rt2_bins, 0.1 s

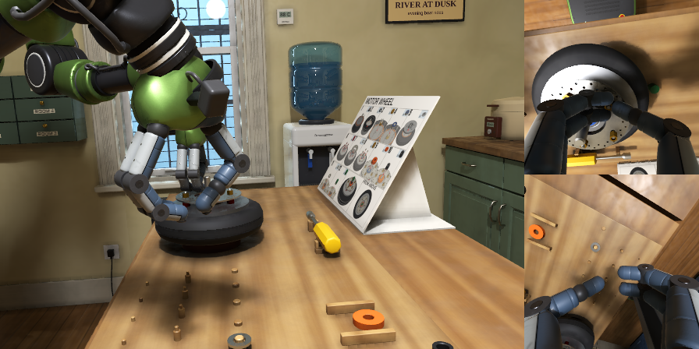R 445 -382 169, 0 0 -100, -85 -52 0, 16, tips 0 -17 130, 12 16 131, -12 16 131. L 421 26 108, 0 0 -100, 21 98 0, 0, tips 0 9 130, 12 -7 131, -12 -7 131. Base. Camera 486 -800 284, 7 98 -18, 100 -8 -4

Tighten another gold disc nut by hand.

0 128 128 128 128 128 128 222 128 128 128 128 128 128 128 128 128 128 128 127 128 128 121 255 128 126 126 128 130 127 128 130 127 128 128 128
